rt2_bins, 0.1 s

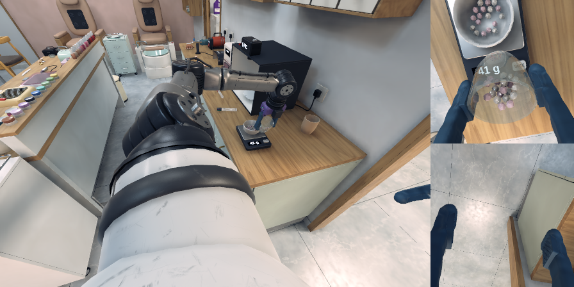R 372 58 356, 0 0 -100, 0 100 0, 100. L 435 575 132, 0 19 -98, 100 -1 0, 62. Camera 62 79 583, 20 69 -70, 96 -27 0

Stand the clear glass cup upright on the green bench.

0 128 128 128 128 128 128 0 128 110 122 108 127 127 127
